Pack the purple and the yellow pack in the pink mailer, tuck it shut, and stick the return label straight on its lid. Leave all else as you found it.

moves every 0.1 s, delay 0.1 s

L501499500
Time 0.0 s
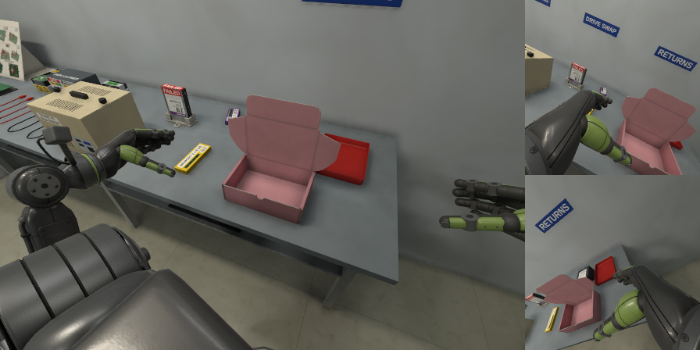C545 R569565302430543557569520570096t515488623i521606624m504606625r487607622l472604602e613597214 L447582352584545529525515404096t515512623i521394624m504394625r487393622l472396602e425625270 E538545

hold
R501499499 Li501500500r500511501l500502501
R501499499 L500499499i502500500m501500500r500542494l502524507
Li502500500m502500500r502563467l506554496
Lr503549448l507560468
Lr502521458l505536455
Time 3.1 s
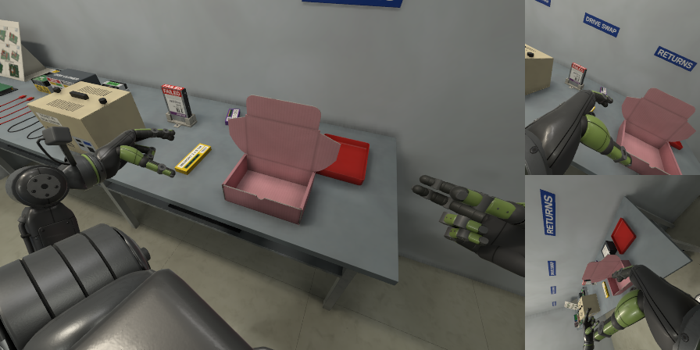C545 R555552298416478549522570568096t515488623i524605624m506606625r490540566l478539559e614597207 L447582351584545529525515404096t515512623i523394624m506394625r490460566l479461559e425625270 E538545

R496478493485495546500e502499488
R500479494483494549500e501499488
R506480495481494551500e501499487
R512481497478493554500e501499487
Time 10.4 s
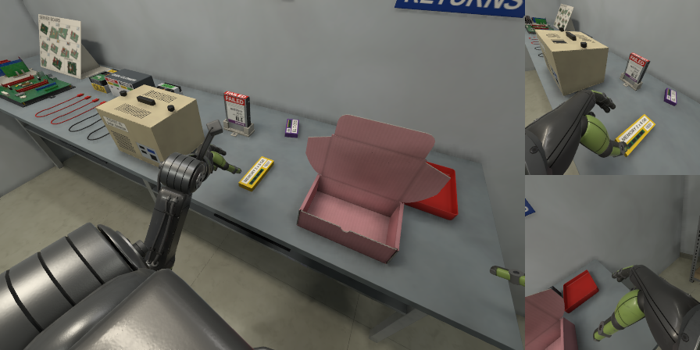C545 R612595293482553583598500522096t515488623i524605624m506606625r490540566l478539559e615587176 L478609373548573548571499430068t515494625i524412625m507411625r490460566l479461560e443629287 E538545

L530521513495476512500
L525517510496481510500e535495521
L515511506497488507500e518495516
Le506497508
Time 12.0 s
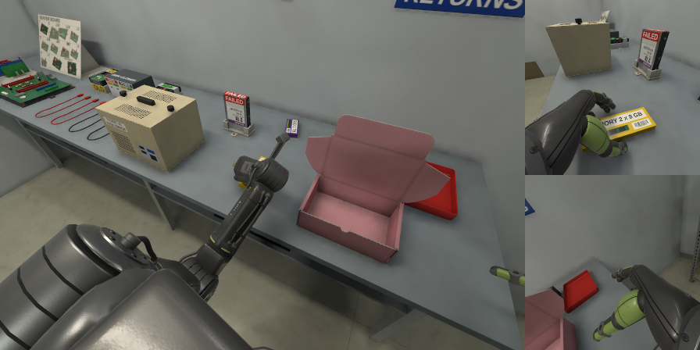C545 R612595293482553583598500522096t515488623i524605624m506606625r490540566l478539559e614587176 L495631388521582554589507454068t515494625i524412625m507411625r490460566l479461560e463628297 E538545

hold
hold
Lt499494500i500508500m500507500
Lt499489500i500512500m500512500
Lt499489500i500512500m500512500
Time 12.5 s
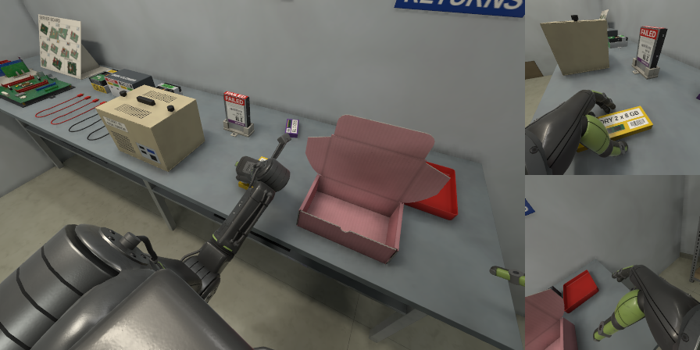C545 R612595293482553583598500522096t515488623i524605624m506606625r490540566l478539559e614587176 L495632388522582554589507454061t516492625i524417625m507416625r490460566l479461560e463628297 E538545

Lt499490500i500512500m500512500
L499500500t499502500i500501500m499505500
Lt500498499i500500499m499500499
Lt500491499i499502499m499501499r500500498l500500498
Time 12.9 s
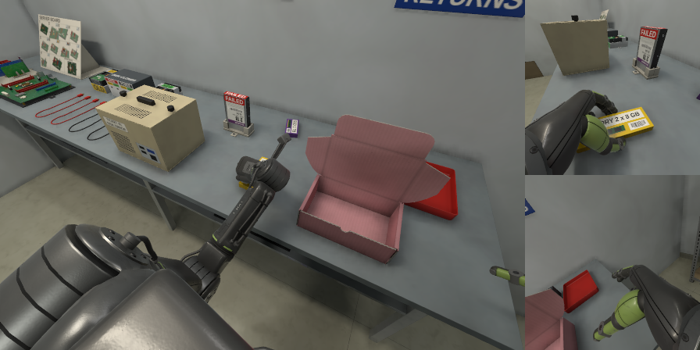C545 R612595293482553583598500522096t515488623i524605624m506606625r490540566l478539559e614587176 L495631388521582554589507454048t515488625i524424626m507425626r490460566l479461560e463628298 E538545

Lt501486498i499505499m500504498r500500497l501500497
Lm500505499r500500497
Lt500487498i500508499m500507498r500500497l501499497
Lm500507499r500500497
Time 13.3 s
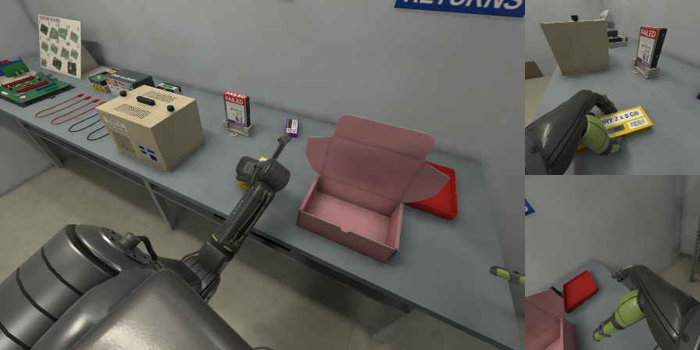C545 R612595293482553583598500522096t515488623i524605624m506606625r490540566l478539559e614587176 L495632388521582554589507454045t516485624i524425625m507425625r490460561l479460555e463628297 E538545

Lr500500497l500500498
Lr500500497l500500498
L499497500e497499503
L499487500r500499497l500499498
L500475500
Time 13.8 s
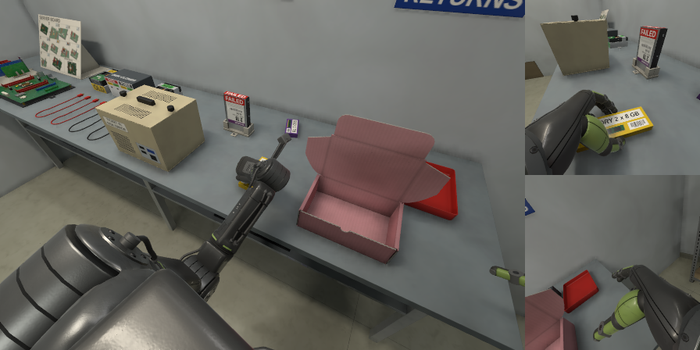C545 R612595293482553583598500522096t515488623i524605624m506606625r490540566l478539559e614587176 L495628388521582553589507454045t515485624i524425625m507425625r490460558l479459553e463627299 E538545

L501469497500501500500
L503469492500504500500t502487498r500499499l500499498
L510474482500511500500
L517481472500518500500e489503494
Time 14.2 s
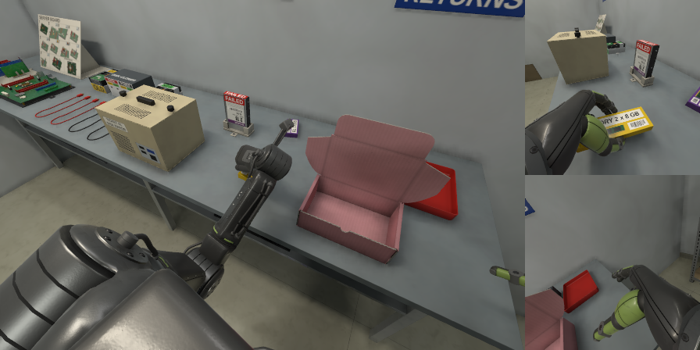C545 R612595293482553583598500522096t515488623i524605624m506606625r490540566l478539559e614587176 L497617384526582551585507447045t516485624i524425625m507425625r490459557l478458551e464626301 E538545

L521487464500523500500r499499499e484505489
L524490460500525500500e485506486
L525491459500526500500e487506486
L526491460500526500500e488504489
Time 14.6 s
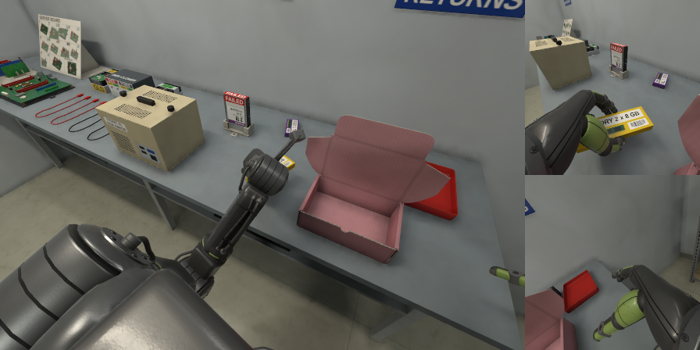C545 R612595293482553583598500522096t515488623i524605624m506606625r490540566l478539559e614587176 L509613367542582539560507420045t516485624i524425625m507425625r490458556l478458551e458629296 E538545

L528491461500527500500e490502493
L530492464500528500500e493501498
L533493470499529499500e498499504
L537493476499530499500e503497510
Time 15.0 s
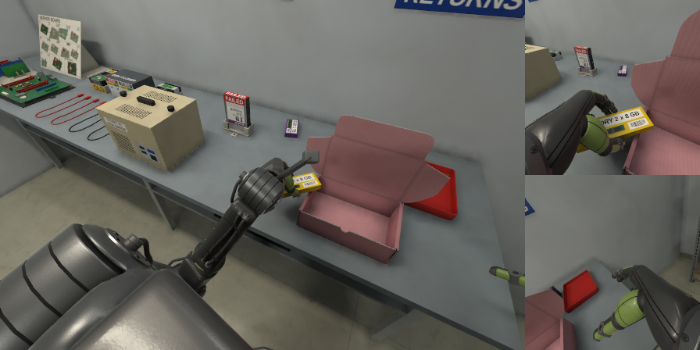C545 R612595293482553583598500522096t515488623i524605624m506606625r490540566l478539559e614587176 L523610351554582519522507403045t516485624i524425625m507425625r490458556l478458551e456629295 E538545

L541493483500529499500e507494516
L543495489500529500500e511492520
L544495493499529500500e514490522
L543495495499528499500
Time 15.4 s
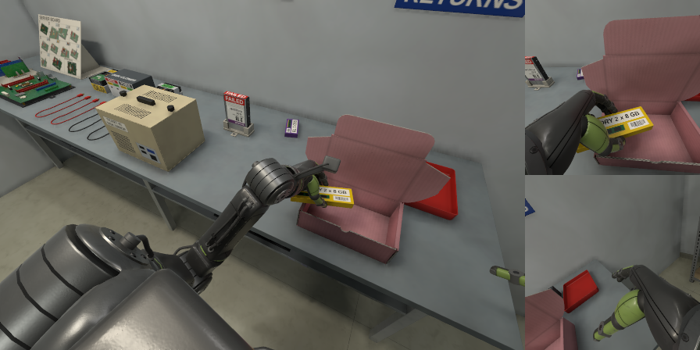C545 R612595293482553583598500522096t515488623i524605624m506606625r490540566l478539559e614587176 L542608344556582493478507403045t516485624i524425625m507425625r490458556l478458551e460626303 E538545

L536495496499523499500
L526496497500517499500
L513497499500509499500
hold
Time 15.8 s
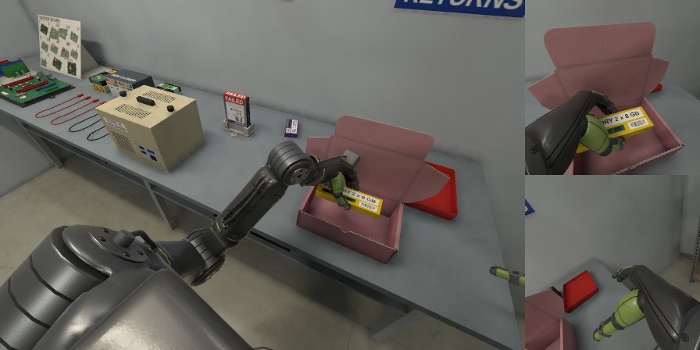C545 R612596293482553583598500522096t515488623i524605624m506606625r490540566l478539559e614587176 L553607341553582478453507412045t516485624i524425625m507425625r490458556l478458551e465622309 E538545

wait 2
L499499500
L499499500
hold
L498498500
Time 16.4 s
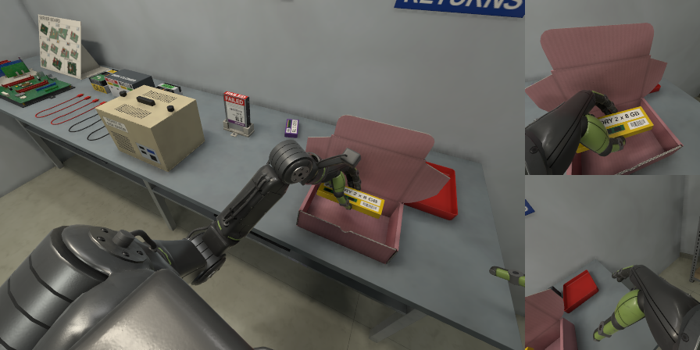C545 R612595293482553583598500522096t515488623i524605624m506606625r490540566l478539559e614587176 L553606342553582478454507412045t516485624i524425625m507425625r490458556l478458551e465622309 E538545

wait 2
L501500500
L509504498
L517510495
L515520496
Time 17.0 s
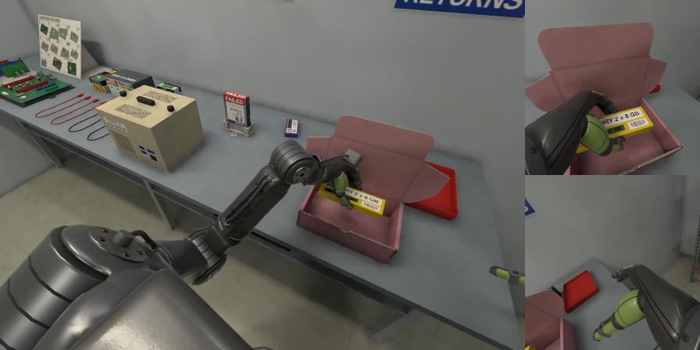C545 R612595293482553583598500522096t515488623i524605624m506606625r490540566l478539559e614587176 L556608341553582478454507412045t516485624i524425625m507425625r490458556l478458551e468623308 E538545

L508528498
L502533499
L499532499
L498527499
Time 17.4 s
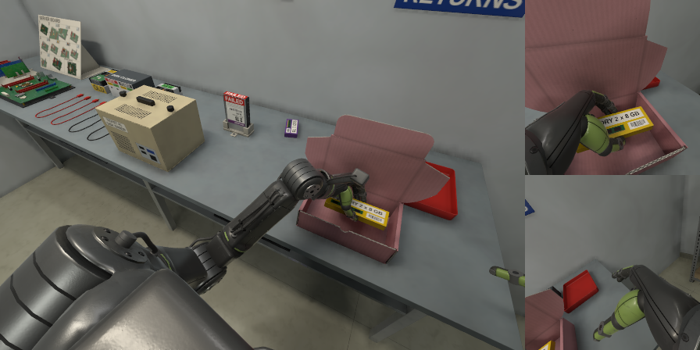C545 R612595293482553583598500522096t515488623i524605624m506606625r490540566l478539559e614587176 L560621340553582478454507412045t516485624i524425625m507425625r490458556l478458551e464626302 E538545

L498521500
L499515500
L499511500t501490499i499505500m499505499r500499500
L499505500t500497500i500502500m500502500
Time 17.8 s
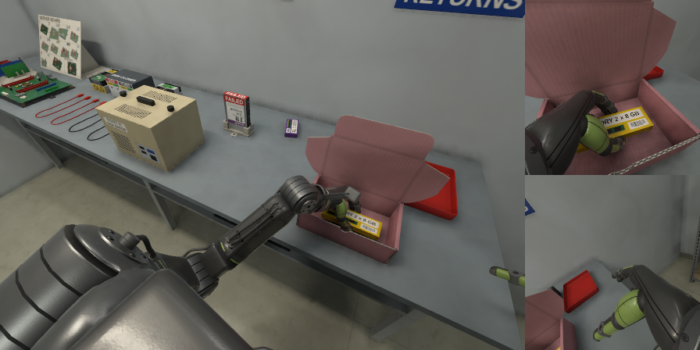C545 R612595293482553583598500522096t515488623i524605624m506606625r490540566l478539559e614587176 L560630340553582478454507412045t516485624i524425625m507425625r490458556l478458551e461628299 E538545

Lt500501500i500499500m500499500r500501500
Lt500503500i500497500m500497500r500501500
Lt500504500i500495500m500495500
Lt500506500i500493500m500491500r500500503l500501504
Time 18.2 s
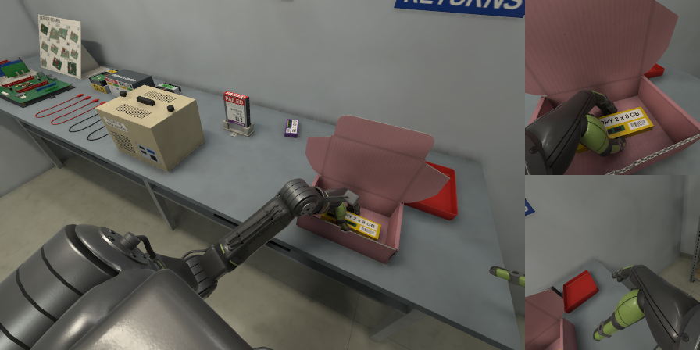C545 R612595293482553583598500522096t515488623i524605624m506606625r490540566l478539559e614587176 L560631340553582478454507412050t516488624i524422625m507423625r490458556l478458551e461628298 E538545

Lt500503500m500494500r500501504l500501503
Lr500501507l501502505
Ll500500503
Lr500500504l500500503
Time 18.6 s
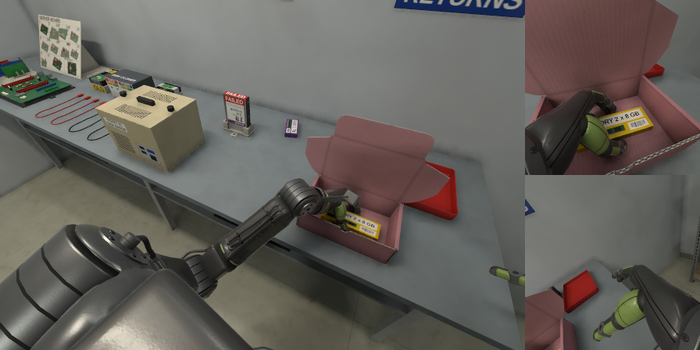C545 R612595293482553583598500522096t515488623i524605624m506606625r490540566l478539559e614587176 L560631340553582478454507412060t516492624i524416625m507416625r490459562l478460555e461628298 E538545

Ll500500502
Lt499499500r500500502
Ll501500501
Ll501500501
hold
R506499497500505500500t500511501i500485501m500488500 L498492499l500501501
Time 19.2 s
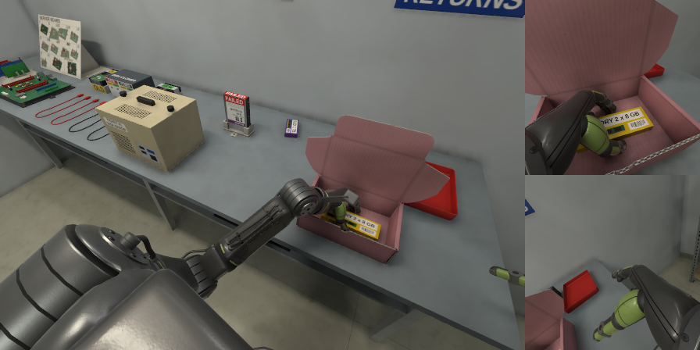C545 R612595293482553583598500522096t515488623i524605624m506606625r490540566l478539559e614587176 L560631340553582478454507412060t515491624i524416625m507416625r490459566l479460559e461628298 E538545

R518498491500513500500 L498479497
R530498486500521500500t500513501i500488500m500488500 L497467496
R539499482500526500500t500505500m500495500 L497460496
R539499483500527500500t500505500m500495500e500509511 L495459497
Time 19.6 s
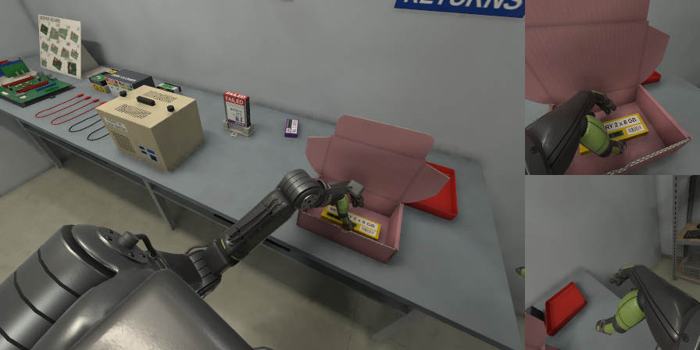C545 R628595287510553584599500489073t515502624i524589625m506592625r490540566l478539559e613590178 L559616339553582479454507412060t515491624i524416625m507416625r490459566l478461559e465626302 E538545

R533499486500523500500t500504500i500498500m500498500 L490459498499499499500
R522499491500516500500t500513500i500493500m500494499r500501498l501500498 L478466503498497497500
R509499495t500504500i500498500m500498500r500500499l501500500 L463478510497494494500
Rt500498500i500502500r500500501 L453487515497491492500t500504500i500495500m500496500
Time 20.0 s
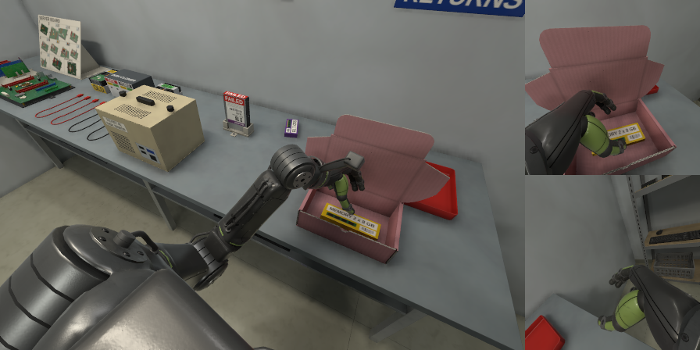C545 R636595283525553581595500470061t515510625i524585625m506587625r490540565l479539559e613592181 L547604341560578480461507408060t515491624i524416625m507416625r490459566l478461559e463624306 E538545

Rr500500501l500500501 L450490516496491491500
L450491516496491491500
L451492517496491492500
L452492517496491492500
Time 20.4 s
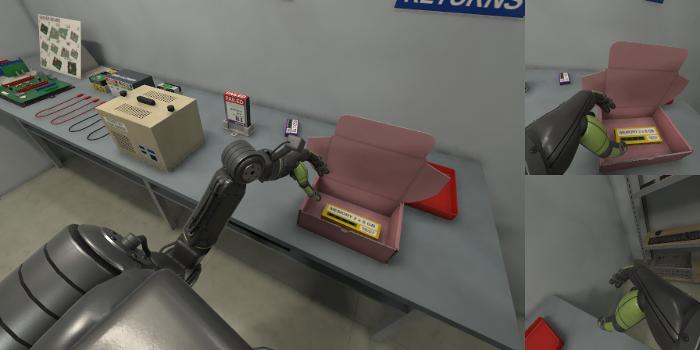C545 R637595284525553581595500470067t515506625i524588625m506588625r490540566l479539559e613592181 L529600348571569485473506404068t515494624i524412625m507412625r490459566l478461559e449626300 E538545

L451491517496490491500
L451491516496490491500
L451492516496491492500
L456493514496492493500
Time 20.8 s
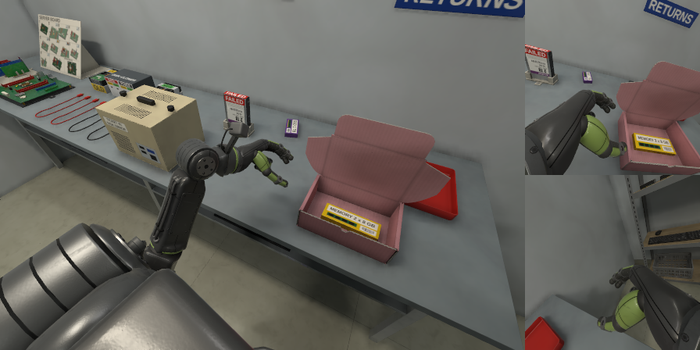C545 R637595284525553581595500470067t515506625i524588625m506588625r490540566l479539559e614592181 L508596356581559492488503401068t515494624i524412625m507412625r490459566l478461559e439627293 E538545

L465494512497493494500
L477496508498495496500
hold
hold
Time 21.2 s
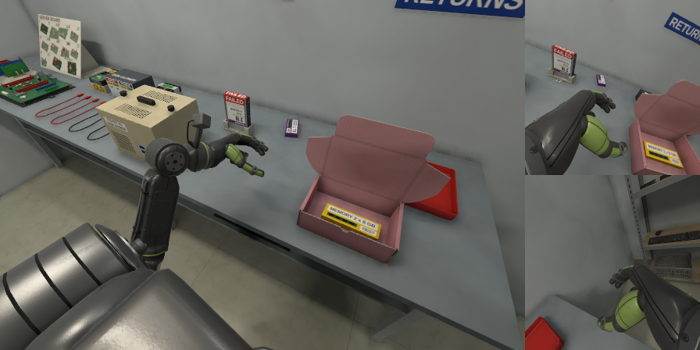C545 R637595284525553581595500470067t515506625i524588625m506588625r490540566l479539559e614592181 L498595359585553496495500400068t515494624i524411625m507412625r490459566l478461559e435626290 E538545

hold
L500499500
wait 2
R499498500
hold
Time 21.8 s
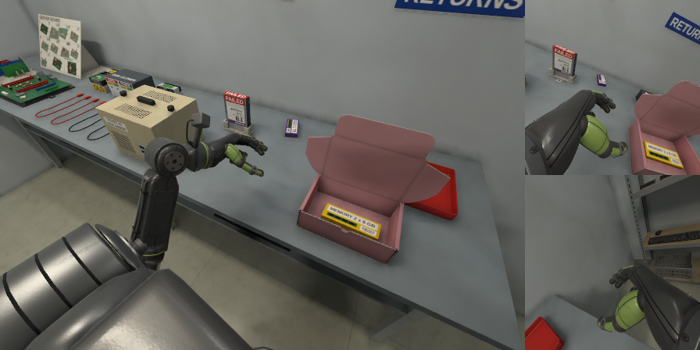C545 R637595284525553581595500470067t515506625i524588625m506588625r490540566l479539559e614592181 L498595359585553496495500400068t515494624i524411625m507412625r490459566l478461559e435626290 E538545

hold
hold
B503502500
B510509500
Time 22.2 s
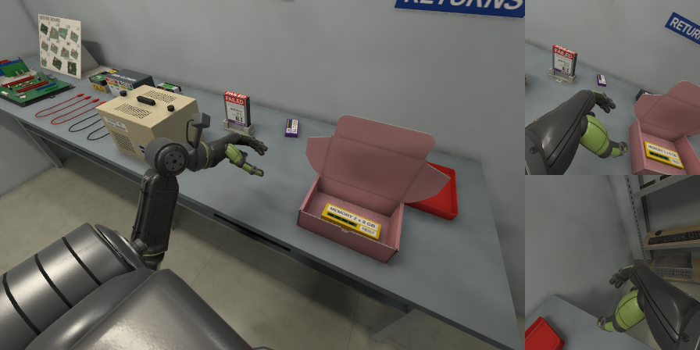C544 R636595284525552581595500470067t515506625i524588625m506588625r490540566l479539559e614592182 L498594360585553496495500400068t515494624i524412625m507412625r490459566l478461559e435626291 E538545

B521518500
R499500505499501500500 B532526501
B539533501
B544537501
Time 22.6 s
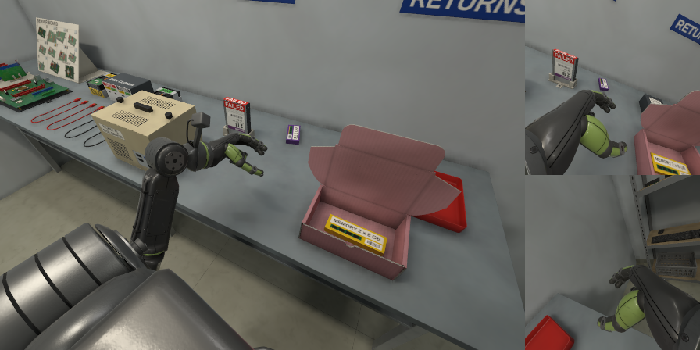C544 R636595285526553581595500469067t515506625i524588625m506588625r490540566l479539559e613593184 L498594360584553496495500400068t515494624i524411625m507412625r490459566l478461559e435626292 E538545

B546538501
B545537501
B540534500
R500499498 B533528500
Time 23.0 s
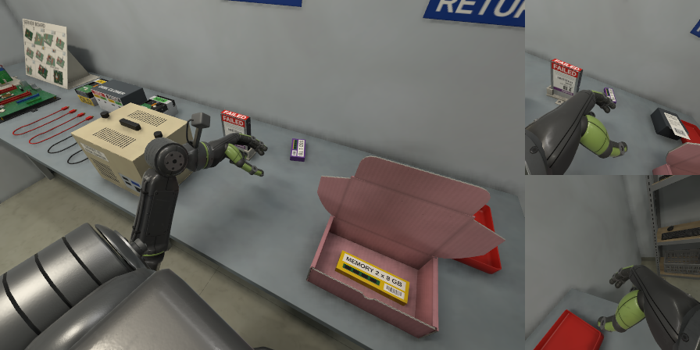C545 R636595283526553581595500469067t515506625i524588625m506588625r490540566l479539559e614592181 L498595359584553496495500400068t515494624i524411625m507412625r490459566l478461559e435626290 E538545

B524520501
R500498495 B514511501
hold
hold
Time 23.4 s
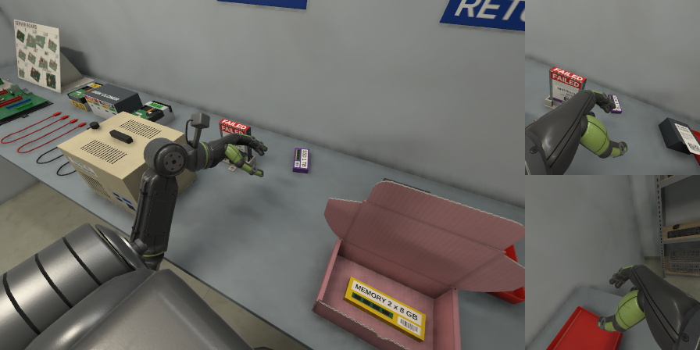C545 R636595283526553581595500469067t515506625i524588625m506588625r490540566l479539559e614592180 L498595358585553496495500400068t515494624i524411625m507412625r490459566l478461559e435626289 E538545

hold
hold
hold
hold
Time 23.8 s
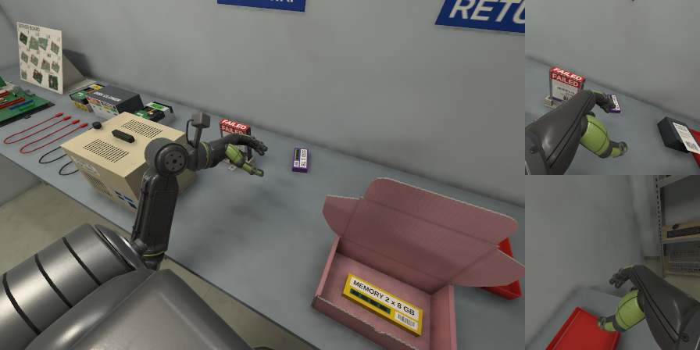C545 R636595284526553581595500469067t515506625i524588625m506588625r490540566l479539559e614592182 L498595359585553496495500400068t515494624i524412625m507412625r490459566l478461559e435626291 E538545

hold
hold
E499500
E484500
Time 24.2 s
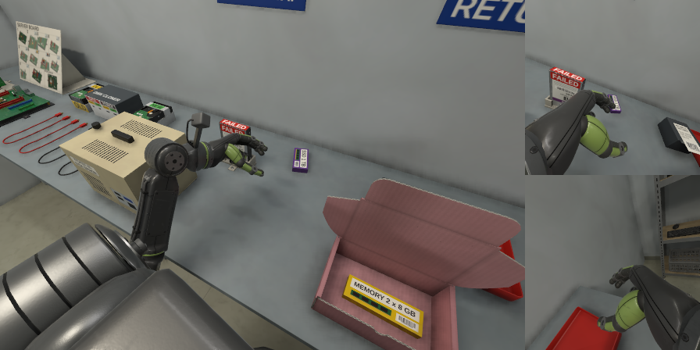C545 R636595284526553581595500469067t515506625i524588625m506588625r490540566l479539559e614592182 L498595359585553496495500400068t515494624i524411625m507412625r490459566l478461559e435626290 E538545

E455499
E421499
E394498
E382498
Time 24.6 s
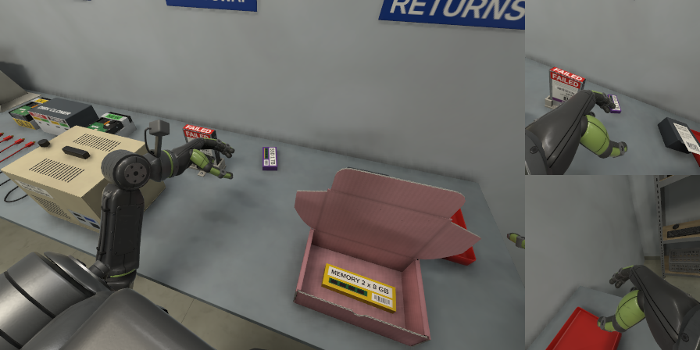C544 R617595319503553585600500497067t515506625i524588625m506588625r490540566l479539559e623592215 L463595354582553519523500403068t515494624i524411625m507412625r490459566l478461559e422626270 E522544

E389498
E414499
hold
hold
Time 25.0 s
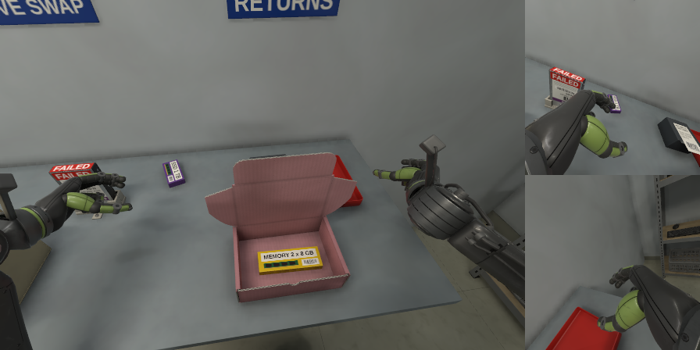C544 R573595358469553579593500536067t515506625i524588625m506588625r490540566l479539559e619593265 L418595329568553550559500420068t515494624i524411625m507412625r490459566l478461559e413627236 E499544

hold
hold
hold
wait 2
L500485499499495501500
